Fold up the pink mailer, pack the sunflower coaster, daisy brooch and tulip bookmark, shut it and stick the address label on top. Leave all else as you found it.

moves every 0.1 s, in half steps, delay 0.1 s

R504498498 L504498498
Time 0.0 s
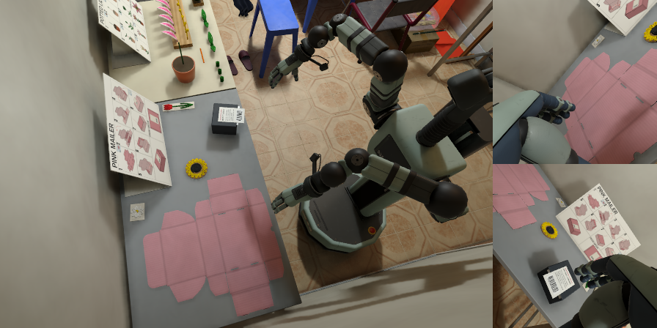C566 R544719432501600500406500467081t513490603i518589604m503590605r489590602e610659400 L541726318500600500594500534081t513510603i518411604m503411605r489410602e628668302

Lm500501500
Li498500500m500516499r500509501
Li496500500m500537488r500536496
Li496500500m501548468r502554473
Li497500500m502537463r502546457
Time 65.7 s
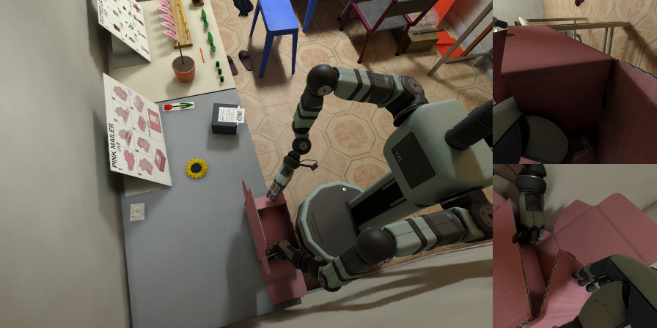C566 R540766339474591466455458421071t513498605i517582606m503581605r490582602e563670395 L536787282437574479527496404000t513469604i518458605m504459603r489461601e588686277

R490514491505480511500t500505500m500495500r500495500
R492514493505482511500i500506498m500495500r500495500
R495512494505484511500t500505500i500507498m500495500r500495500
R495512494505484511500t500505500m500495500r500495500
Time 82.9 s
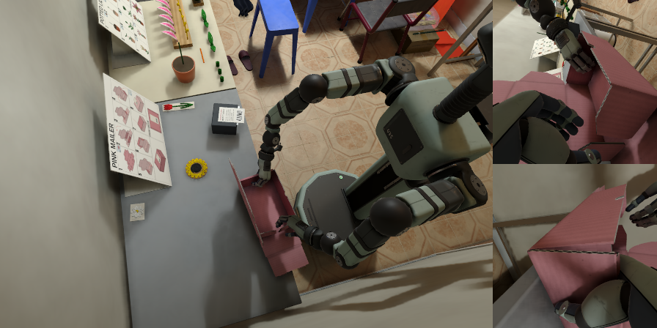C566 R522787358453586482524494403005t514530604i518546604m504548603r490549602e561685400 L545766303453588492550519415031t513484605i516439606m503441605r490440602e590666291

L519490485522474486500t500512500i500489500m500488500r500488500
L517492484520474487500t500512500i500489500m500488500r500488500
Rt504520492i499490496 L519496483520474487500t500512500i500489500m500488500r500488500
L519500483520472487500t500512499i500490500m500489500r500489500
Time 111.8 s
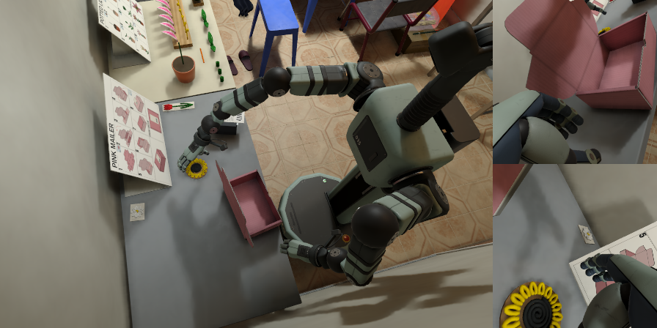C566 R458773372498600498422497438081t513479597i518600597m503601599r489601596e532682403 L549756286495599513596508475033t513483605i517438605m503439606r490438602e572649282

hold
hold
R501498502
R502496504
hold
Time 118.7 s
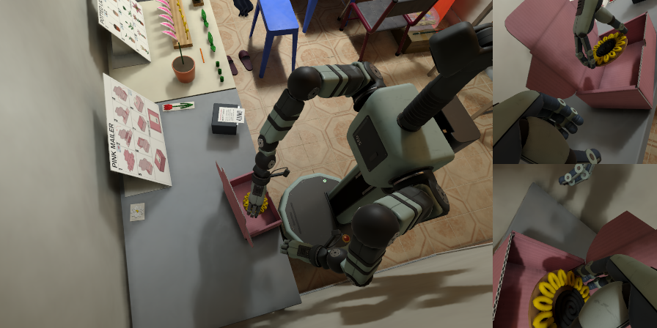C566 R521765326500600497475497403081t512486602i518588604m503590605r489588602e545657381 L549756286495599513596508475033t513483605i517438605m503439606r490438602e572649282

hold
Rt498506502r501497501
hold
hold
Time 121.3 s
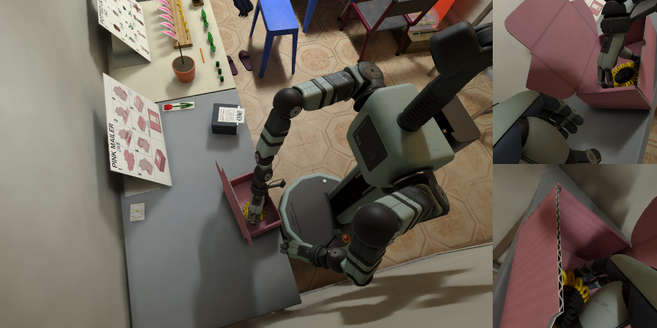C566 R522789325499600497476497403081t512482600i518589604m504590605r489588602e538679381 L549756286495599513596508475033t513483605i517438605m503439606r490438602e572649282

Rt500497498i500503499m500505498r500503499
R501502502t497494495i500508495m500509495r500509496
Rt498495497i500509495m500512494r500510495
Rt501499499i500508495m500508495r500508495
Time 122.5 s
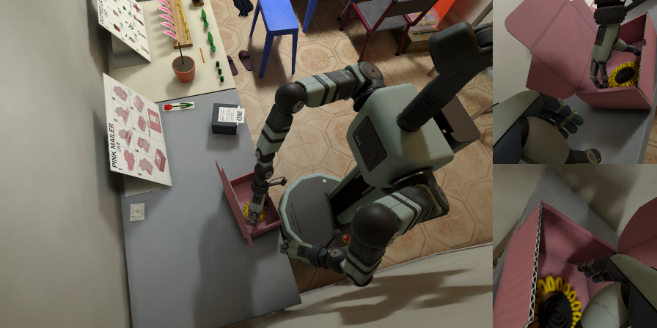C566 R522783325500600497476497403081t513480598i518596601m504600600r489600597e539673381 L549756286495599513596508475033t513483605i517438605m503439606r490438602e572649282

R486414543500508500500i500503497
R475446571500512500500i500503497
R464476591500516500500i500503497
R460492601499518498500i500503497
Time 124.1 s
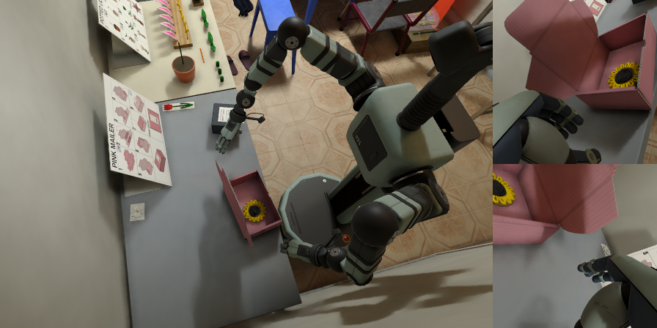C566 R494763390499600497438497421081t513480598i517596601m504599600r489600597e540655425 L549756286495599513596508475033t513483605i517438605m503439606r490438602e572649282

Ri500503497
R502498499500502500500i500503497
Ri500503497
Ri500503497 B502498503
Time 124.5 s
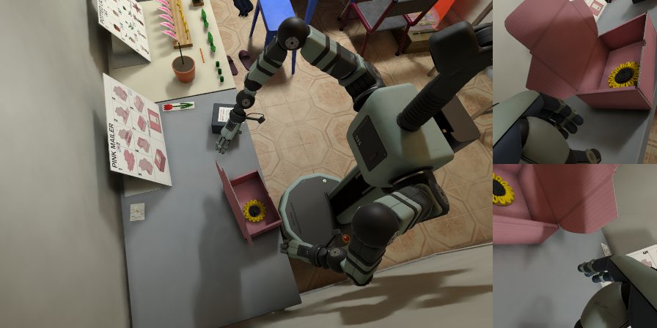C566 R494763390499600498438498422081t513480598i517596601m504600600r489600597e541655425 L549756286495599513596508475033t513483605i517438605m503439606r490438602e572649282

Ri501503497 B509492514
Ri501503497 B518484528
Ri501503497 B528477543
Ri500503497 B536471554
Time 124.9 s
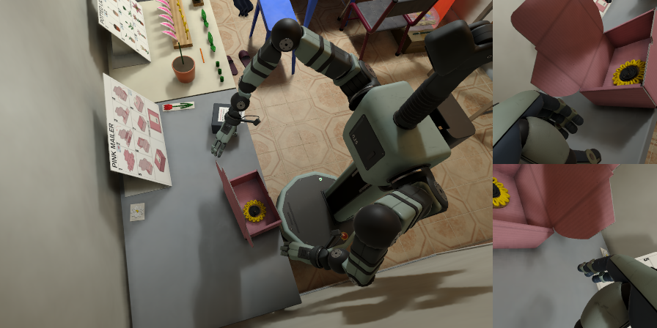C566 R488762385499600498442497419081t513480598i518596601m504599600r489600597e534655423 L549756284494599513598509481033t513483605i517438605m503439606r490438602e571649282

Ri500503497 B543466564
Ri500503497 B547463570
Ri500503497 B549461574
Ri500503497 B548462573
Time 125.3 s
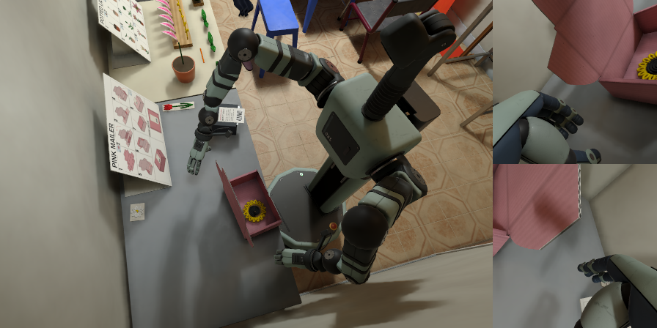C566 R463763366500600497459498409081t513480598i518596601m504599600r489600597e504655412 L542756279492599511600508500033t513483605i517438605m503439606r490438602e566649281

Ri500503497 B546464569
Ri500503497 B541467562
Ri500503497 B534471553
Ri500503497 B526478541
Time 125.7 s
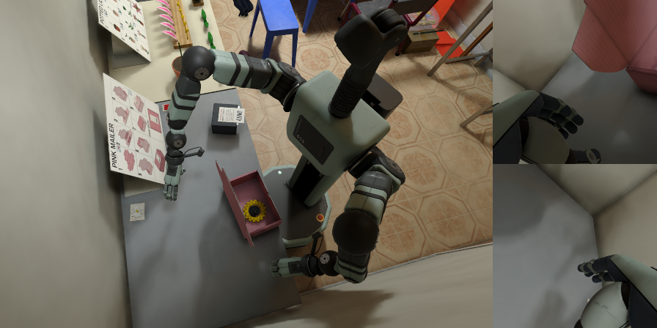C566 R444763342501600497478498403081t513480598i517596601m504599600r489600597e474655395 L539756272490599510598508519033t513483605i517438605m503439606r490438602e562649279

Ri500503497 B517486527
Ri501503497 B508494512
Ri501503497
Ri501503497
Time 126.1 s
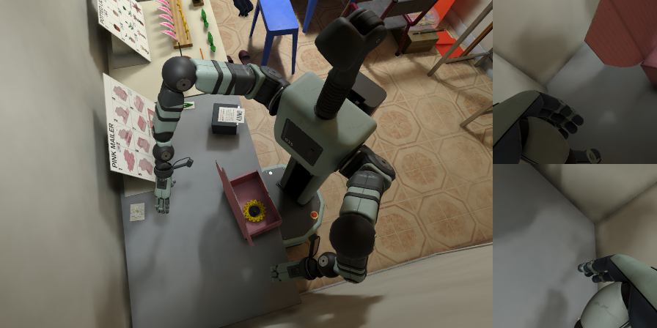C566 R439763332501600498485498401081t513480598i517596601m504599600r489600597e462654385 L538756269489599509596508526033t513483605i517438605m503439606r490438602e561649277

Ri500503497
Ri500503497
Ri500503497
Ri500503497
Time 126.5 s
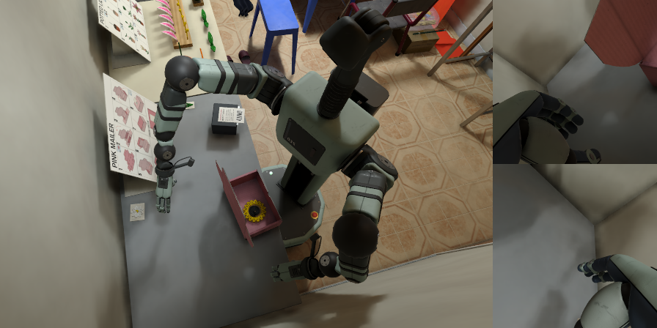C566 R439762333500600497484497401081t513480598i518596601m504599600r489600597e462655385 L539756269489599509596508526033t513483605i517438605m503439606r490438602e560649277

Ri500503497
Ri500503497
Ri500503497
R500500500500502500500t500502501i500498501m500498501r500498501
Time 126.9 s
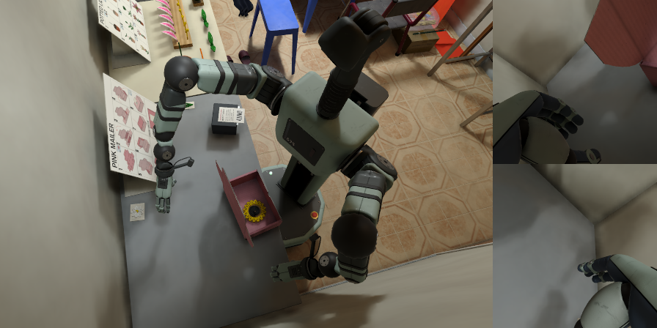C566 R439762333500600497484497401081t513480598i517596601m504599600r489600597e462655385 L538756269489599509596508526033t513483605i517438605m503439606r490438602e560649277

R488502497500514500500t500505503i500489504m500494503r500495503
R473506494500526500500t500509505m500491505r500491505
R465506491500534500500t500511505m500489504r500489505
R465506490500536500500t500511504i500497500m500489503r500489503
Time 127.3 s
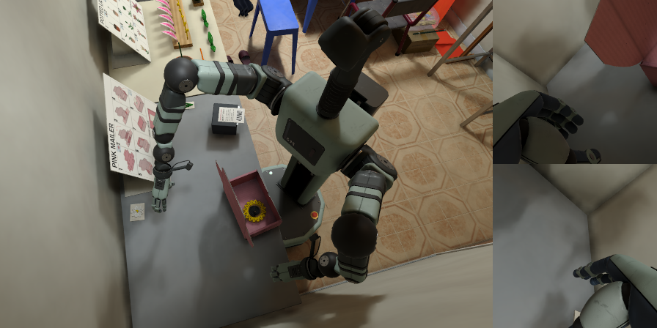C566 R435764332500600498472498404081t512485602i517584606m504593604r489594600e462655385 L538756269489599509596508526033t513483605i517438605m503439606r490438602e560649277

R465506491500536500500t500511502m500489501r500489501
R465508491500536500500t500503501i501501499m500494500r500495500
R465506491500536500500t500503500i501503498m500496500r500496500
R464506492501536502500t500502500
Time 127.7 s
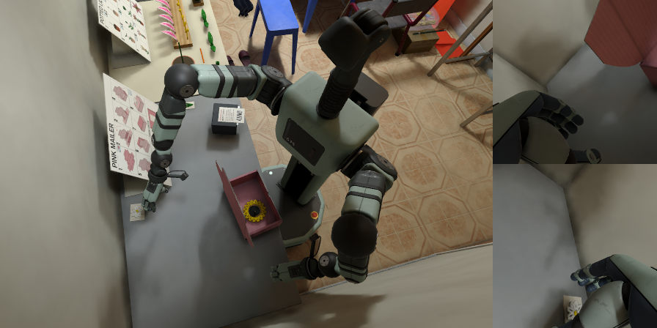C566 R427765329500600498447498415073t512495605i517579607m504582605r489583602e462657381 L538756269489599509596508526033t513483605i517438605m503439606r490438602e560649278

R464506492501534502500
R465506491500534500500t500504501i500505499m500498500
R465508491500536500500t501517501i500497500m500494500
R465508491500536500500t500500499i500505499m499500500
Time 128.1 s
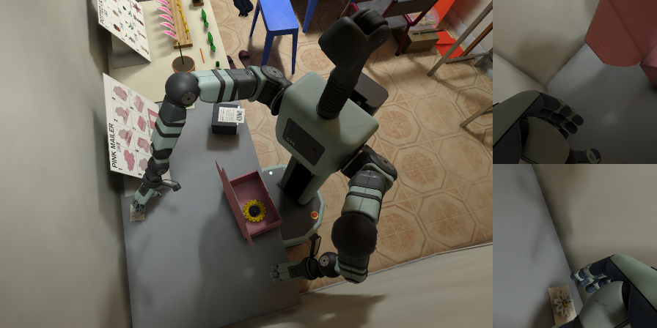C566 R419767327500600498427499432069t512499605i518581607m504580605r489581602e463660377 L538756269489599509596508526033t513483605i517438605m503439606r490438602e560649278

R465506491500536500500t500497499i500501499
R465506491501536502500i500501499
R465508491501534502500i500499499m500502500
R465506491500534500500i500503498
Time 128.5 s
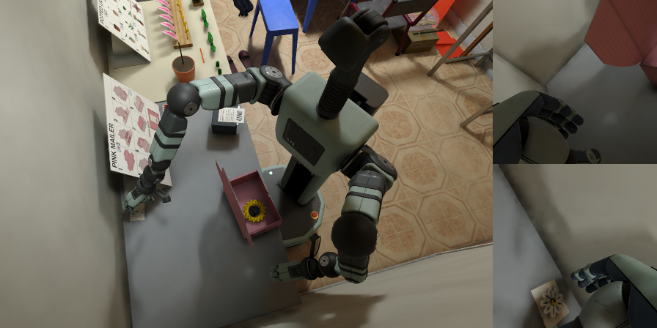C566 R412769325500600499413499451068t512500605i518580607m503580605r489581602e463665372 L538756269489599509596508526033t513483605i517438605m503439606r490438602e560649277

R464506492502536499500i500505498
R465506491500534500500i500504498
R471506493501530502500i500504498
R478504495501524502500i500504498
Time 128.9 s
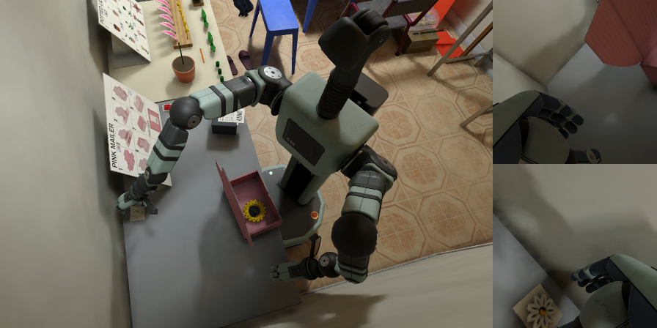C566 R403771323500600499403500478069t512499605i517579607m503581605r489581602e464672366 L538756269489599509596508526033t513483605i517438605m503439606r490438602e560649278

R490502498500514500500i500504498
R498498501
hold
hold
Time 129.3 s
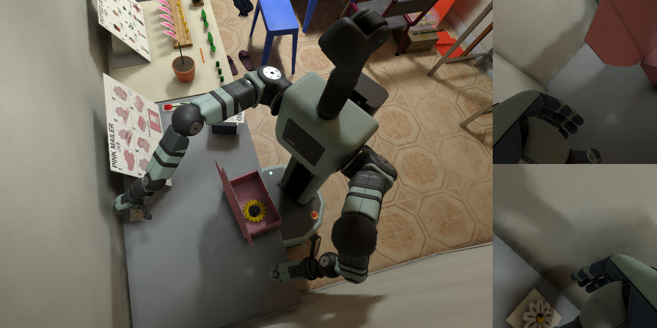C566 R401772322500600500401500486069t512499605i517579607m503581605r489581602e465677363 L538756269489599509596508526033t513483605i517438605m503439606r490438602e560649277

hold
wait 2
R503500501
hold
hold
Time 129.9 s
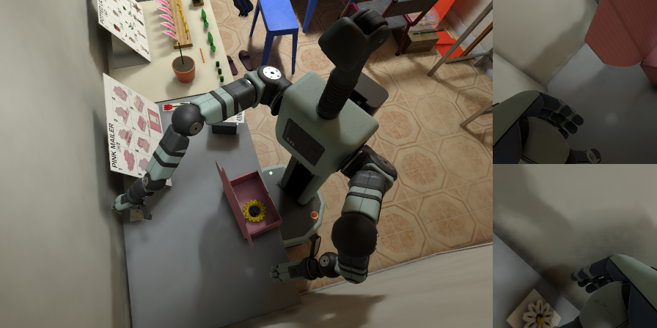C566 R401772322500600500401500486069t512499605i517579607m503581605r489581602e465677363 L538756269489599509596508526033t513483605i517438605m503439606r490438602e560649277

hold
R501540508
R500580511500502500500
R502584510
R502556504
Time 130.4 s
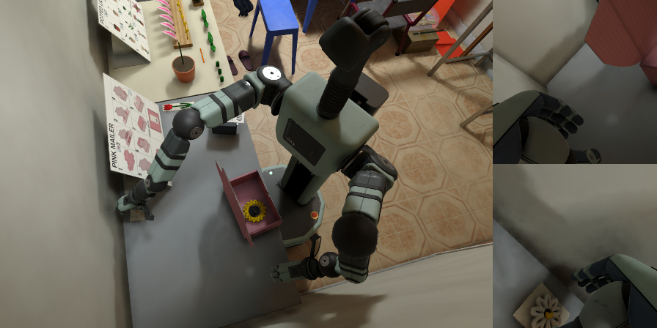C566 R401780323500600500401500487069t512499605i517579607m503581605r489581602e465684363 L539756269489599509596508526033t513483605i517438605m503439606r490438602e560649277

R502534504
R503520503
hold
R503502501i501504498
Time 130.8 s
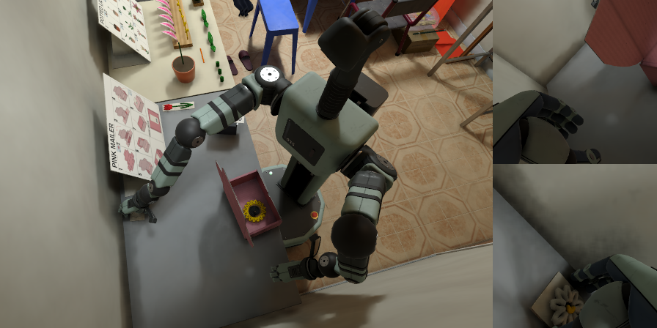C566 R401790324500600500401500487069t512499605i517579607m503581605r489581602e465693362 L538756269489599509596508526033t513483605i517438605m503439606r490438602e560649277

Rt500508501i500503499m500497500
Rt501520501i500497501m500494500
Rt501528499i500492501m501492500r500497500
R502500504t501520499i500495501m500495500
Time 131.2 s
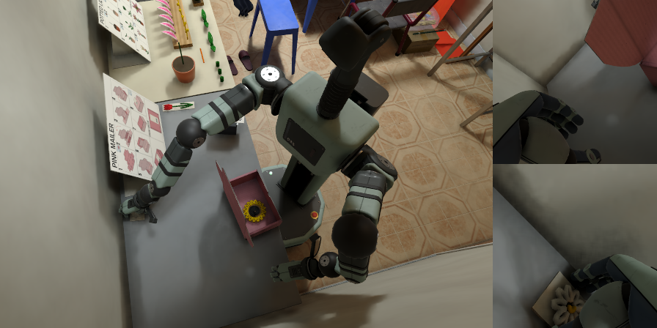C566 R401790323499600500401499487065t512501605i517579607m503579605r489581602e465693362 L539756269489599509596508526033t513483605i517438605m503439606r490438602e560649277

R500498504t501511499i500498500m500497500r500496500
Rt500499499i500499499m500496500r500494500
Rt500497500i500499499
Ri500501499
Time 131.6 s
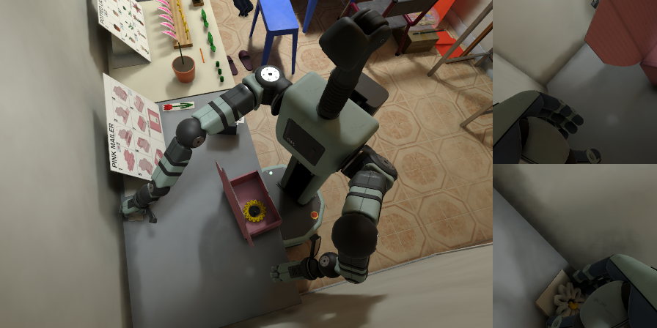C566 R401789323500600500401500487051t513512605i517576608m503575605r489577602e465693362 L538756269489599509596508526033t513483605i517438605m503439606r490438602e560649277

Rt500503500i500501498r500497500
Ri500502498
hold
Rt500504499i500500499r500499500
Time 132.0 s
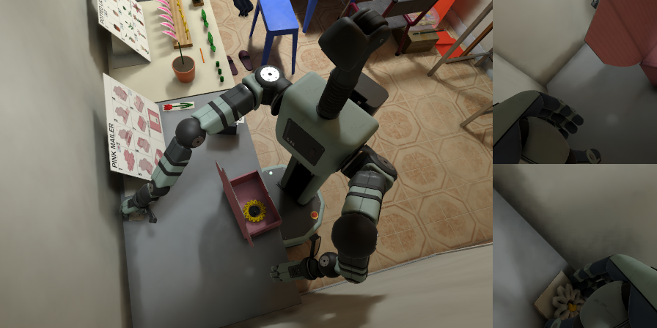C566 R401789324500600500401500487052t513510605i517575607m503573605r489572602e465692362 L538756269489599509596508526033t513483605i517438605m503439606r490438602e560649278

Rt500505499m500496499r500498500
Ri500498500
Rt500505500i500498500m500495500r500498500
Rr500498500
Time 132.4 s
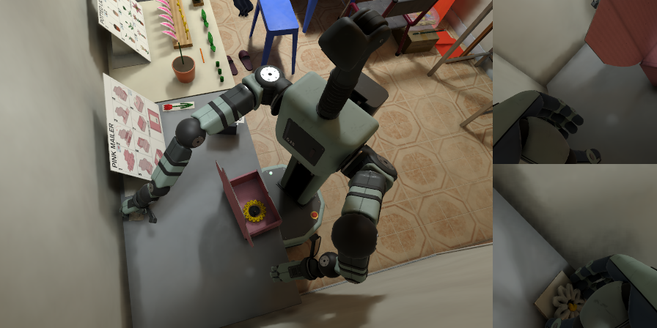C566 R401789324500600500401500487050t513511605i517575606m503573605r489570602e465692362 L538756269489599509596508526033t513483605i517438605m503439606r490438602e560649277

R503498501
R503492501t499506500
R503482503t499506499
R510452507501496502500
R518426512500490500500
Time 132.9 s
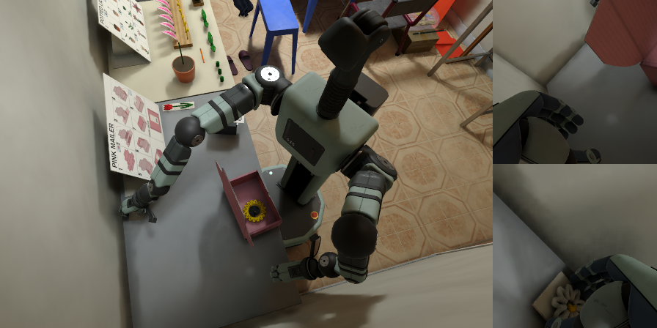C566 R401788323500600500401500487050t513511605i517574606m503572606r489569602e465691362 L538756269489599509596508526033t513483605i517438605m503439606r490438602e560649277

R534422518500480500500
R548438524500470500500i500498500m500495499
R556450528500468500500
R556456528500468500500
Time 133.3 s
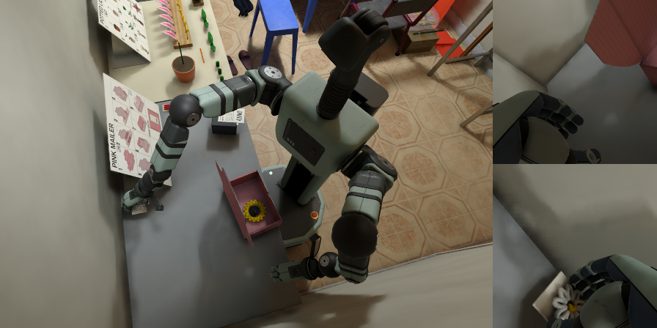C566 R409772327499600500405499470049t512511604i517573606m503572605r489569602e464671367 L539756269489599509596508526033t513483605i517438605m503439606r490438602e560649277

R556460528499466498500
R556460528501466497500
R556458528502468499500
R553458526500468500500
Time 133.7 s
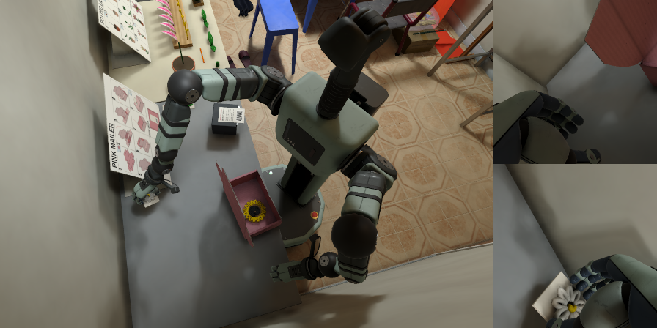C566 R421763333499600500415499448049t512511604i517573606m503572605r489569602e465656376 L538756269489599509596508526033t513483605i517438605m503439606r490438602e560649277

R547464523499472498500
R539472518499478498500
R523484512500486500500
hold
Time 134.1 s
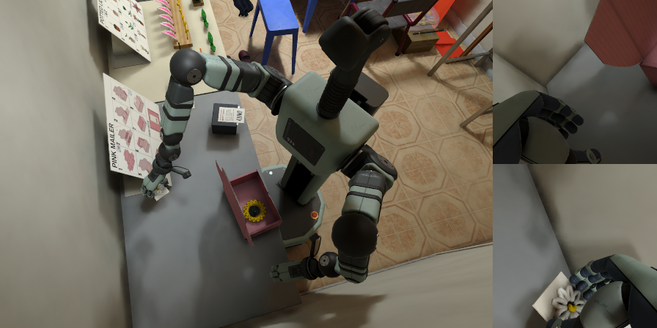C566 R430756337499600499426499433049t512511604i517573606m503572605r489569602e468647384 L538756269489599509596508526033t513483605i517438605m503439606r490438602e560649277

hold
hold
hold
B495503493
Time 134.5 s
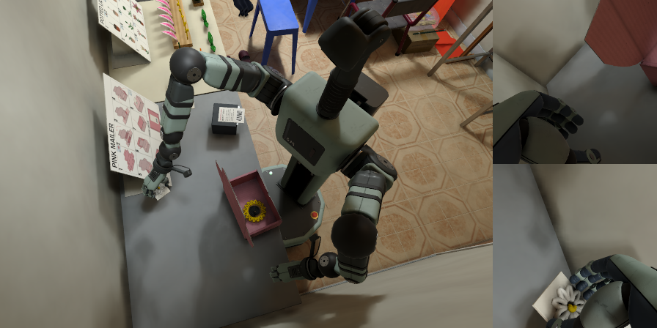C566 R430756337499600499427499432049t512511604i517573606m503572605r489569602e468646385 L538756269489599509596508526033t513483605i517438605m503439606r490438602e560649278

B485509479
B474517463
B464524450
B456529440
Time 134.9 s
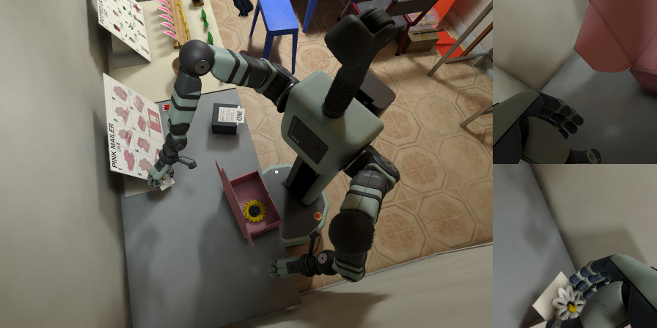C566 R435757350500600499422499438049t512511604i517573606m503572605r489569602e475646393 L538756274490599510598508518033t513483605i517438605m503439606r490438602e561649280

B451533433
B450535429
B451534429
B454532433
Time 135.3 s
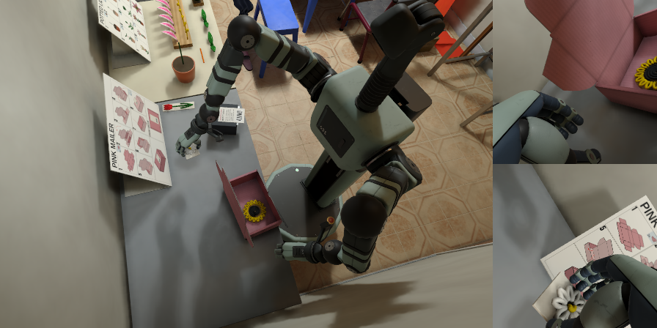C566 R459756381499600499411499454049t512511604i517573606m503572605r489569602e504646414 L544756286492599511600508498033t513483605i517438605m503439606r490438602e566649287

B459528441
B467522453
B476515468
B487508483
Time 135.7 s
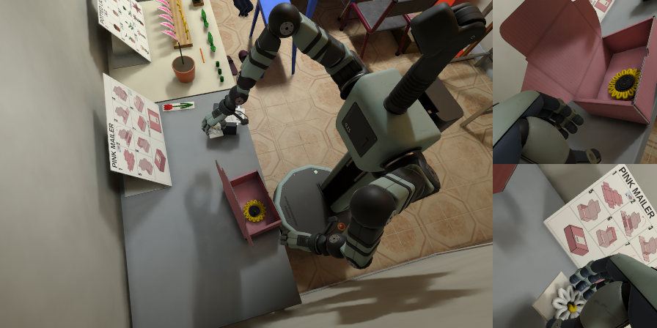C566 R479756401499600500405499468049t512511604i517573606m503572605r489569602e532647428 L549756293494599513598509484033t513483605i517438605m503439606r490438602e571649292

hold
hold
hold
hold
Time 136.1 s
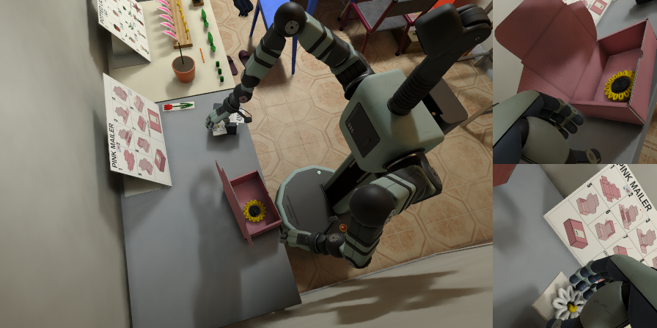C566 R482757404499600500404499471049t512511604i517573606m503572605r489569602e537647430 L549756295494599513598508481033t513483605i517438605m503439606r490438602e572649293

hold
hold
hold
hold
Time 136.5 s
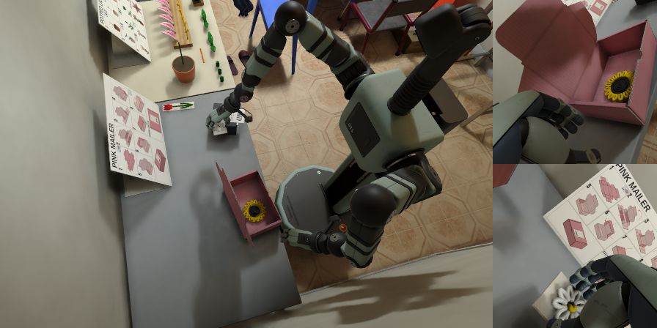C566 R483756404499600500404499471049t512511604i517573606m503572605r489569602e537646430 L550756295494599513598509481033t513483605i517438605m503439606r490438602e573649293

hold
R505500496
R519502465500496500500
R535506432500492500500
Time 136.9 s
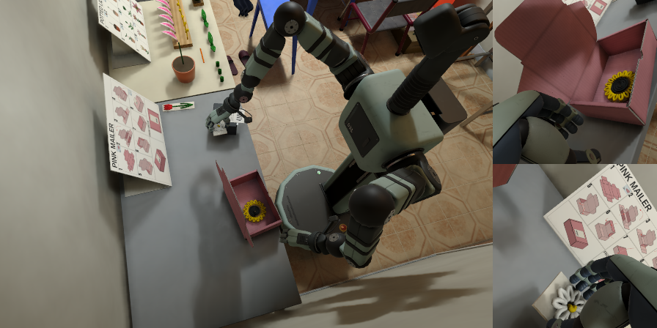C566 R483756403499600500404499471049t512511604i517573606m503572605r489569602e537646430 L549756295494599513598508481033t513483605i517438605m503439606r490438602e573649293

R542510413500492500500
R541510411500492500500
R541510411500492500500
R540510414500492500500
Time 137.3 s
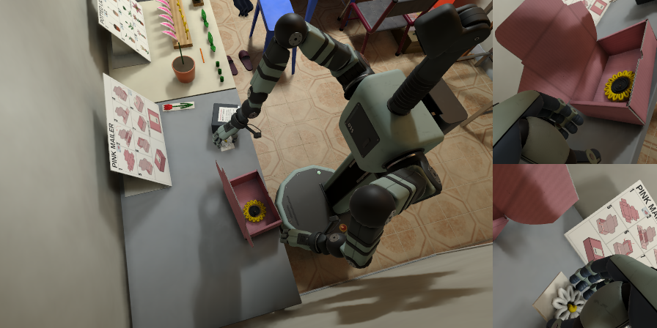C566 R491759385500600500406499465049t512511604i517573606m503572605r489569602e537647419 L549756295494599513598508481033t513483605i517438605m503439606r490438602e573649293

R541510416500490500500
R543510415500490500500
R542510413500492500500
R540510414500492500500
